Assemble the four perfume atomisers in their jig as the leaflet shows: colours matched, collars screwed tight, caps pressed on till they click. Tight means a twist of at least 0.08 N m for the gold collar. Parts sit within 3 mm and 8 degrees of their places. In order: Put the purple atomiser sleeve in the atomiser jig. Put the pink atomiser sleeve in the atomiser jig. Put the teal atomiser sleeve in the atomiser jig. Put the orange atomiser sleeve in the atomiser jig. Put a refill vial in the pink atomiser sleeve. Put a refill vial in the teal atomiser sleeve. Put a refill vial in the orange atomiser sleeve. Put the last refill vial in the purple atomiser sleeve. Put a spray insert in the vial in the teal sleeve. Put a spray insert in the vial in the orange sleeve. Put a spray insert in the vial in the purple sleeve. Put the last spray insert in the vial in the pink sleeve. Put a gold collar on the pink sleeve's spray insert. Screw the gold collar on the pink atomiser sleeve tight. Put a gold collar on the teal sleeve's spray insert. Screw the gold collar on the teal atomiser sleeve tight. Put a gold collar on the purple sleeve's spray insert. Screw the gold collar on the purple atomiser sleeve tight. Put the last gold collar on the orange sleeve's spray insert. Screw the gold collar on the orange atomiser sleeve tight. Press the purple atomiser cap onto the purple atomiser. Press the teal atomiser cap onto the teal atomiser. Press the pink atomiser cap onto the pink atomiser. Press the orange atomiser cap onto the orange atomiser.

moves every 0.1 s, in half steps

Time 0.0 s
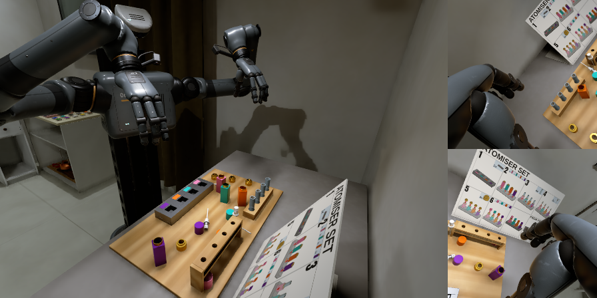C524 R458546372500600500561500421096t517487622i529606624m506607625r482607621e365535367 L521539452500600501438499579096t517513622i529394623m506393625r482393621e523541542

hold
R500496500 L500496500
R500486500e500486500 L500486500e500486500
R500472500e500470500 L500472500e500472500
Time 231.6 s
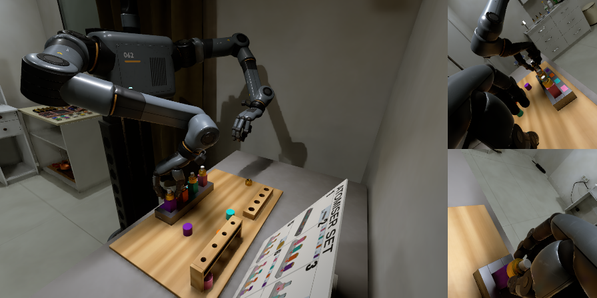C524 R461601386499600499400499496021t517527623i525566625m506563625r487541564e410519368 L518581456481594472550534580035t517480623i526427625m506428624r487460567e517493553

Rt500506499i500497499m500498499r500500497
Rt500507499i500496499m500497499r500500497
hold
Rt501508499i500495499m500496499r500500497
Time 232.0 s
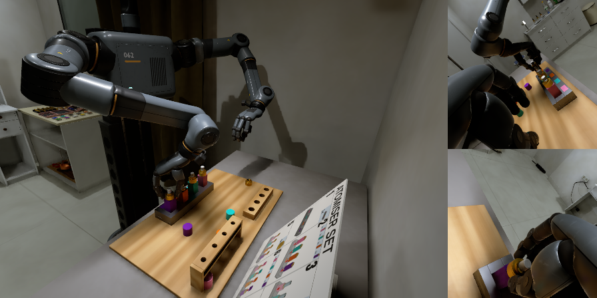C524 R461601386499600499400499496021t516527624i525566625m506563625r487541561e410519368 L518581456481594472550534580035t517480623i526427625m506428624r487460567e517493553

R500500500500502500500t501508498
R500500500500534500500t501507498r500501497
R500500500500576500500t501506499i500496499m500497499
R499500498500598500500t501506499r500501499
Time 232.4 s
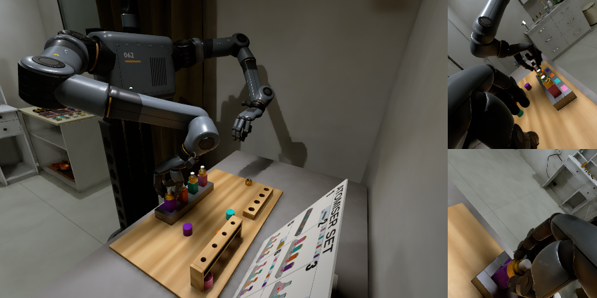C524 R461601386499600498406500533021t516527624i525565625m506563625r487541558e408520367 L518581457481594472550534580035t517480623i526427625m506428624r487460567e517493553

R499500498500602500500e461502487
R497500499502602499500
R497500499502602499500
R497502499502602499500e428492485
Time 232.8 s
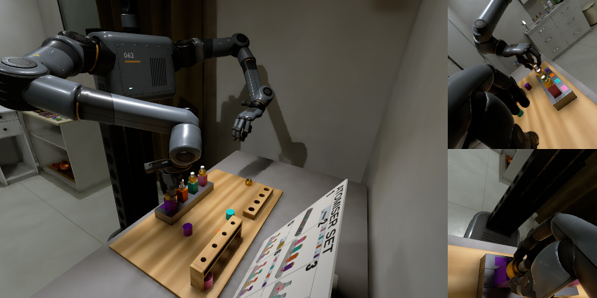C524 R461602386499600498455501590021t515527624i525565625m506563625r487542558e397521365 L518581456481594472550534580035t517480623i526427625m506428624r487460567e517493553

R497502499502602499500
R497500499502604499500
R497500499502602499500e413476495
R498500501499602498500
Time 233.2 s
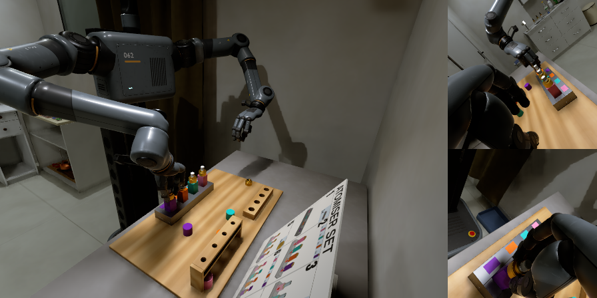C524 R461602386498600499531502595021t515527624i525565625m506563625r487542558e380517363 L518581456481594472550534580035t517480623i526427625m506428624r487460567e517493553

R498500501499602498500
R498500501501590497500t504506499r500500501
R496502500501576497500
R498502501501568497500
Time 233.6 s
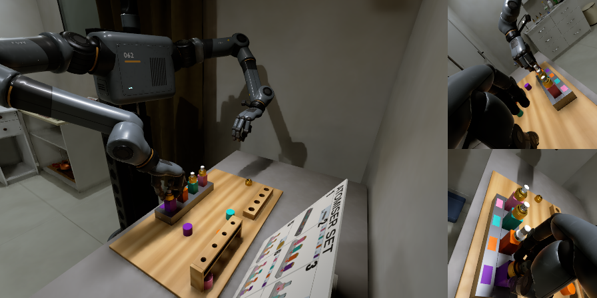C524 R461602386498600499582502557021t517527624i525565625m506564625r487542559e367511364 L518581457481594472550534580035t517480623i526427625m506428624r487460567e517493553

R499500503502566499500e455516513
R497500504500564500500
R497500504499564498500
R499500503499564498500
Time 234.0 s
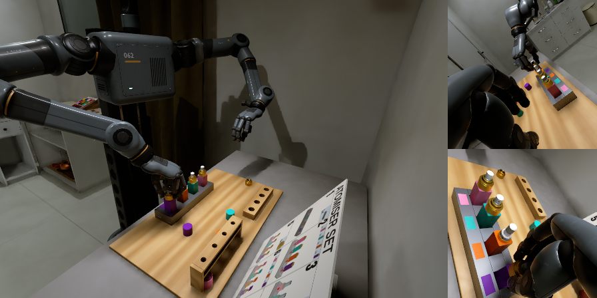C524 R461602387498600500599502511021t517527624i525564624m506564625r487542559e358517367 L518581456481594472550534580035t517480623i526427625m506428624r487460567e517493553

R499500503499564498500
R500500500499566498500t500506499i500499500
R500502500499566498500
R501500502497564499500
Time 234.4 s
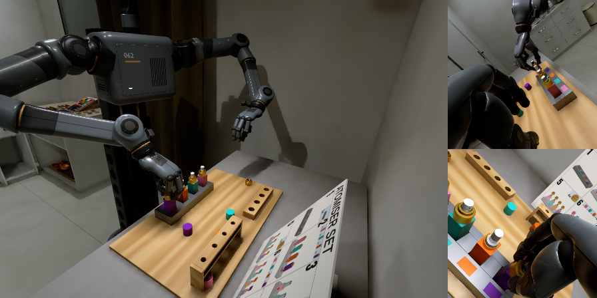C524 R461601387499600500593501463021t516527624i525563625m506565625r487542559e354530372 L518581456481594472550534580035t517480623i526427625m506428624r487460567e517493553

R500500500497546499500
hold
hold
R500500500500500500500
R500500500500502500500t502510497i500497499m500493497r500500501
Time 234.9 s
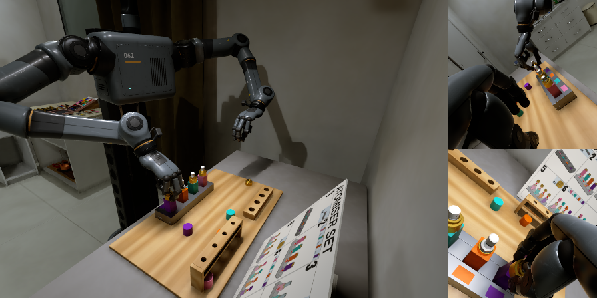C524 R461601387500600499587500450021t516527624i525564625m506565625r487542559e355536374 L518581456481594472550534580035t517480623i526427625m506428624r487460567e517493553

R500500500500514500500t503515496i500495498m500490496r500501500
R500500500500526500500t503517495i500494498r500501499
R500500500500532500500m500490496r500501498
R500500500500530500500r500500498
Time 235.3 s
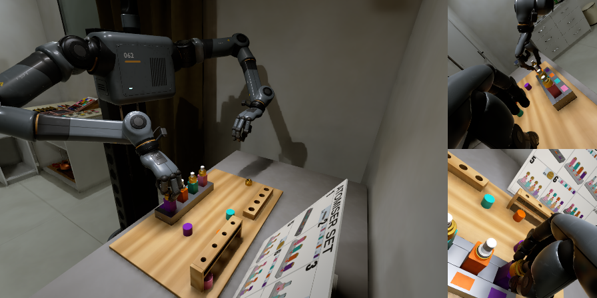C524 R462601387500600500578500437019t515528623i525563624m506564625r486543558e356540375 L518581456481594472550534580035t517480623i526427625m506428624r487460567e517493553

R500500500500518500500m500489496
hold
R497500499499502503500
hold
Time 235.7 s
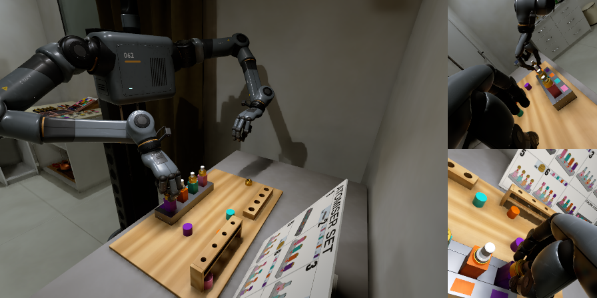C524 R462601387500600499572500431019t515528623i525563624m506564625r486543557e358543376 L518581456481594472550534580035t517480623i526427625m506428624r487460567e517493553

hold
R500500500t503512497i500496499m500492497
Rt501504499i500499500m500497499
Rt500499500i500501500m500501500
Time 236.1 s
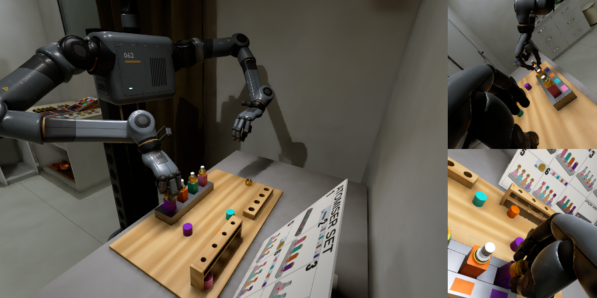C524 R462601387499600499572500431020t515527623i525563624m506565625r486543557e358543376 L518581456481594472550534580035t517480623i526427625m506428624r487460567e517493553

Rt500499500i500501500m500501500
Rt500499500i500502500m500502500
R500498500t501498500i500503500m500502500
Rt501495500i501506500m500507500r500499501
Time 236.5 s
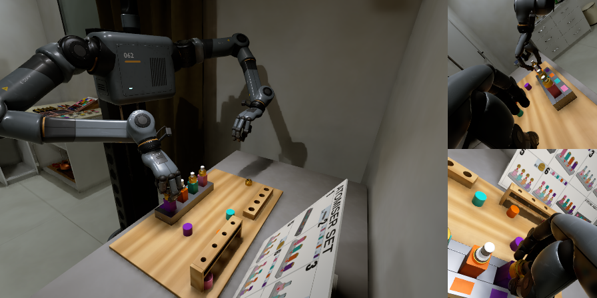C524 R462601387499600499572500431026t515525623i525566624m506568625r486543557e358543376 L518581456481594472550534580035t517480623i526427625m506428624r487460567e517493553

Rt501494500i501507500r500499505
R500500500t501497500m500504499r500498506
Rr500498506
Rr500499505
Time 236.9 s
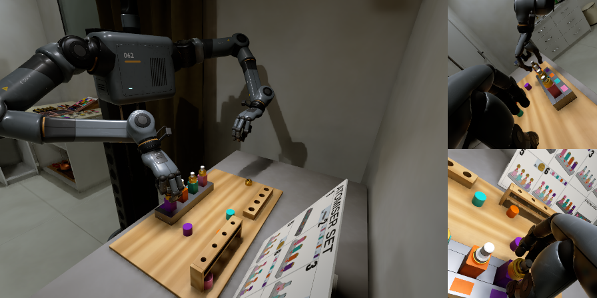C524 R462601387499600499572500431035t516521623i526572624m506573624r487540564e358543376 L518581456481594472550534580035t517480623i526427625m506428624r487460567e517493553

hold
R500498500
R500480500e501488493
R500458500r500500501e500478488
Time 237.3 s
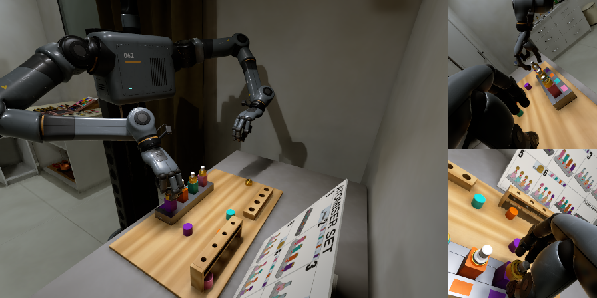C524 R462598387499600499572500431035t516521623i526572624m506573624r487540566e358542375 L518581456481594472550534580035t517480623i526427625m506428624r487460567e517493553

R507450501500498500500e504478486
R518454504500492500500t500499500i500501500m500501500
R540462515500480500500
R562478530500466500500
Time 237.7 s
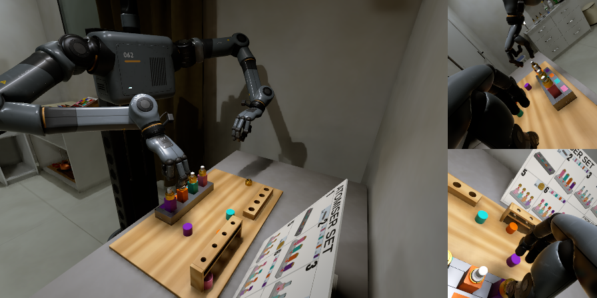C524 R466590388500600499577500436037t516520623i526573624m506573624r487540567e362539373 L518581456481594472550534580035t517480623i526427625m506428624r487460567e517493553

R582494546500454500500
R591506558500444500500
R593518563500440500500e583508494
R592524564502438499500
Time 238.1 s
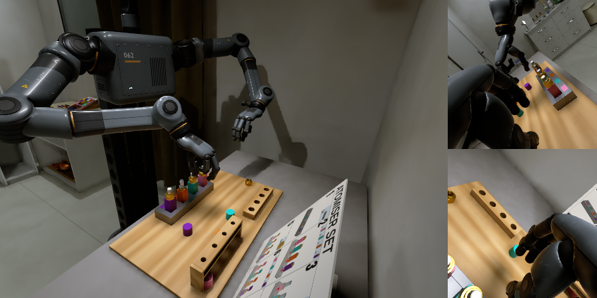C524 R488592401498600499597501477037t516520623i526573624m506574624r487540567e379542371 L518581456481594472550534580035t517480623i526427625m506428624r487460567e517493553

R590530565502438499500
R588534566501438497500
R586536570501438497500
R583536569502440499500
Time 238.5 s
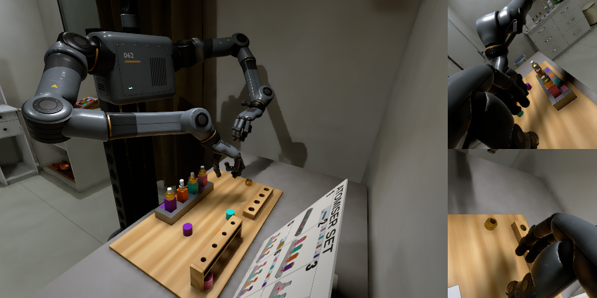C524 R507600416498600499597502524037t516520623i526573624m506574624r487540567e400542373 L518581456481594472550534580035t517480623i526427625m506428624r487460567e517493553

R583540569502440499500
R580542568501440497500
R572540566501444497500
R563536561499450498500
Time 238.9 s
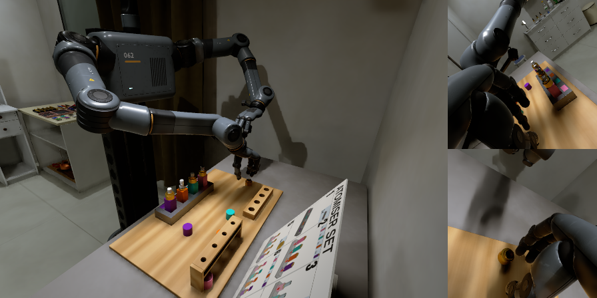C524 R524608430499600499577502563037t516520623i526573624m506574624r487540567e423538383 L518581456481594472550534580035t517480623i526427625m506428624r487460567e517493553

R540526549499462498500
R517518536502474499500
R505508518502488499500
hold
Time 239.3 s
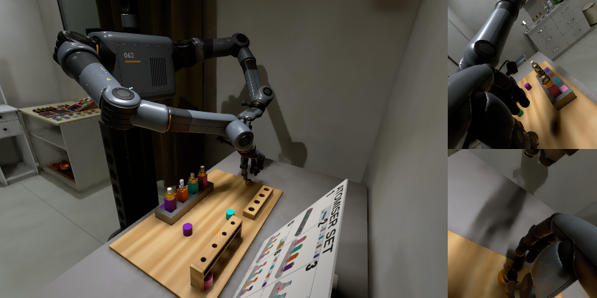C524 R528612436499600499566501575037t516520623i526573624m506574624r487540567e433538392 L518581457481594472550534580035t517480623i526427625m506428624r487460567e517493553

hold
hold
R500516500
R499532498
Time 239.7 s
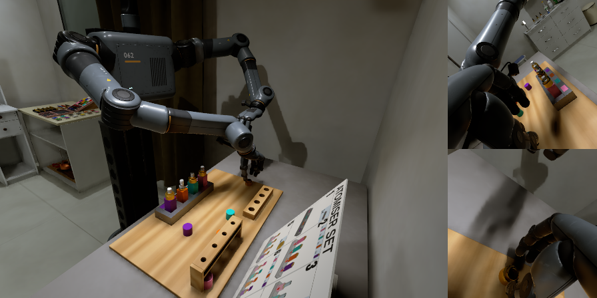C524 R528613436499600499566501575037t516520623i526573624m506574624r487540567e433539392 L518581456481594472550534580035t517480623i526427625m506428624r487460567e517493553

R499538498
R499532498t501503500i500498500m500497500
R500520500t501505500i500496500m500495500
hold
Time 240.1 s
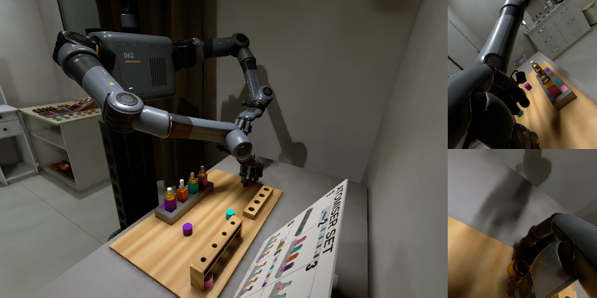C524 R528620436499600499566501575031t517523623i526571624m506570624r487540567e433542395 L518581456481594472550534580035t517480623i526427625m506428624r487460567e517493553

Rt500504500i500496500m500495500
Rt500504500i500496500m500495500
Ri500496500m500495500
Rt500504500i500496500m500495500
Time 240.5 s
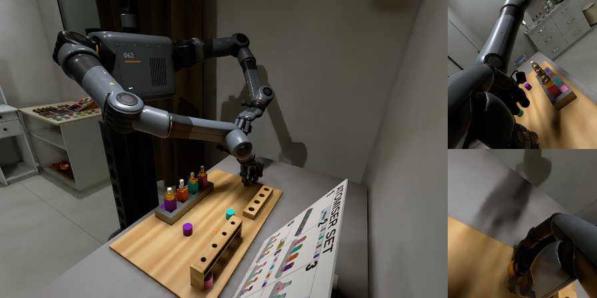C524 R528620436499600499566501575022t517527624i525566625m506565625r487540567e433542395 L518581456481594472550534580035t517480623i526427625m506428624r487460567e517493553

Rt500499500i500498500m500499500
Rt501510498i500497499m500496498r500500499
Rt502521494i499492498m500492496r500500497
Rt503529489i499488496m500488494
Rt502526490i499487496r500500497
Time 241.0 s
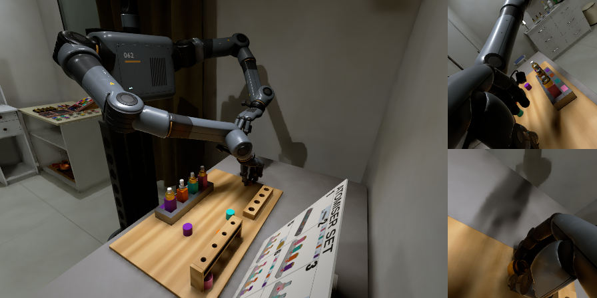C524 R528620436499600499566501575019t517530623i525566624m506564624r487540564e433542395 L518581456481594472550534580035t517480623i526427625m506428624r487460567e517493553

Rt502526490i499485495m500486494r500500497
Rr500500497
R498498501r500500497
R496486497500496500500
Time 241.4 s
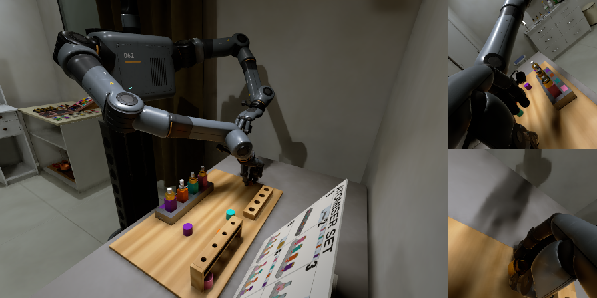C524 R528620436499600499566501575018t516530623i525566624m506564624r487540561e433542395 L518581456481594472550534580035t517480623i526427625m506428624r487460567e517493553

R493472495500492500500t504526491r500500497e499482482
R479464486500480500500
R462464475500466500500
R442456461500448500500m500486495r500501499
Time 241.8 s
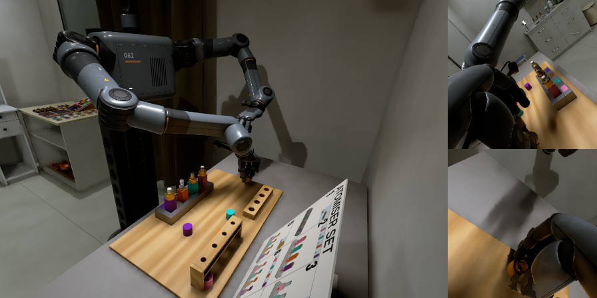C524 R524613433500600499554501584018t516530623i525565624m506564624r487540558e431538390 L518581457481594472550534580035t517480623i526427625m506428624r487460567e517493553

R429452452501434502500
R422450449501426502500
R419452446501422502500t504526490r500501499e486470471
R415452444500420504500e487466473
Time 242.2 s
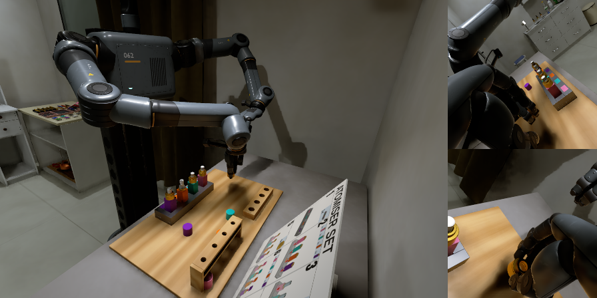C524 R507602422500600499504501600018t516530623i525565624m506563625r487541557e426533382 L518581456481594472550534580035t517480623i526427625m506428624r487460567e517493553

R416454446500420504500e489468476
R415456444499418503500e485470476
R415460444501418502500e480474477
R415464444500420504500e478472476
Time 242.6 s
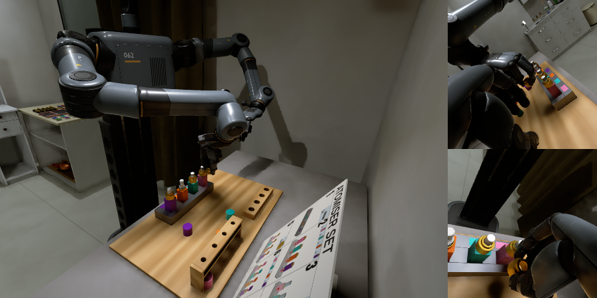C524 R488592410500600499446501584018t517530623i525565624m506563625r487542557e421526375 L518581456481594472550534580035t517480623i526427625m506428624r487460567e517493553

R418470445500422504500e473474476
R428478451499430503500e476464477
R440490460499442503500e484446479
R456504474499458503500e495450487
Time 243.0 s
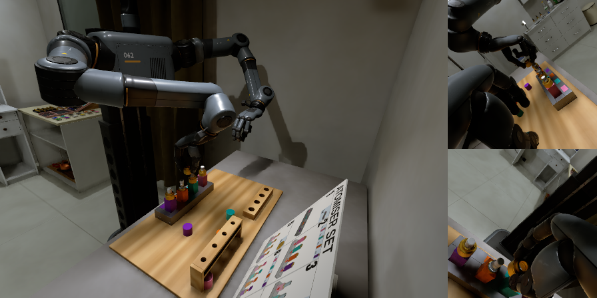C524 R472588400499600499411500546018t517530623i525565624m506563625r487542557e415518370 L518581456481594472550534580035t517480623i526427625m506428624r487460567e517493553

R474512482499476503500
R488510491499488503500
hold
hold
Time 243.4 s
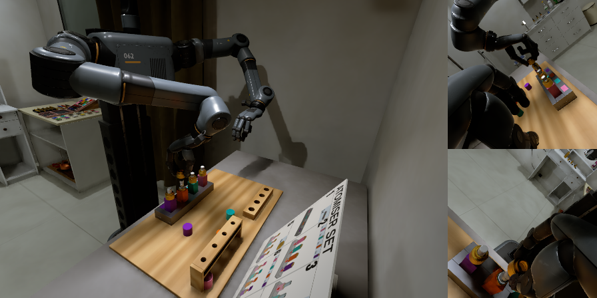C524 R469589397498600499406499535018t517530623i525565624m506563625r487542557e415515369 L518581456481594472550534580035t517480623i526427625m506428624r487460567e517493553

hold
R500516500
R502532499503500501500
R503538501
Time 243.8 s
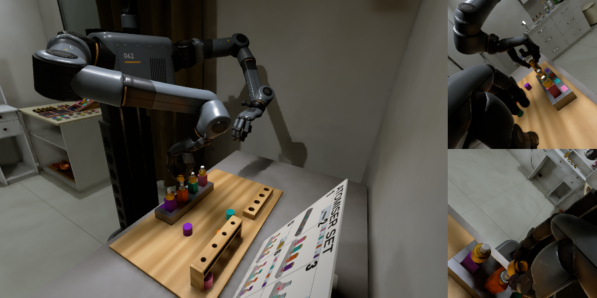C524 R469593397498600500406498535018t517530623i525565624m506563625r487542557e416517370 L518581456481594472550534580035t517480623i526427625m506428624r487460567e517493553

R500536500502500499500
R498522501
hold
hold
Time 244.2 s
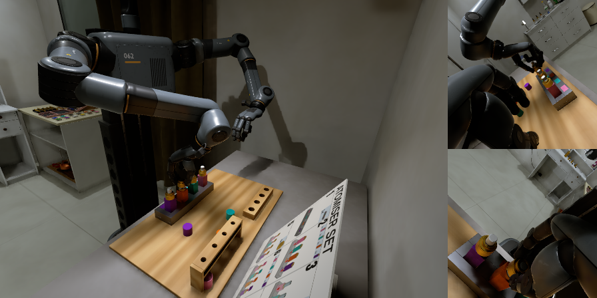C524 R469598398498600501406498535018t517530623i525565624m506563625r487542557e416520371 L518581456481594472550534580035t517480623i526427625m506428624r487460567e517493553

Rt505526490r500501500
R499502498t505524491i499487496m500488494
R501514497t504519493i499490497m500490495
R500522500t502516495i499491498m500491496
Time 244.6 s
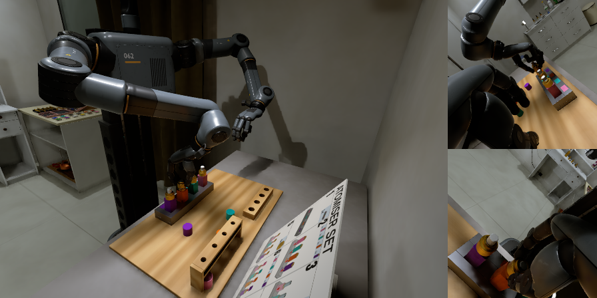C524 R469599397498600501406498535019t518529623i525566624m506563624r486543557e416520371 L518581456481594472550534580035t517480623i526427625m506428624r487460567e517493553

R500516500t501515496i499492498m500493497
R500508500499508498500t501514496m500494498
R499504498499546498500t501513497i499493499e478498489
R498504496500588500500t501512497i499494498m500495498
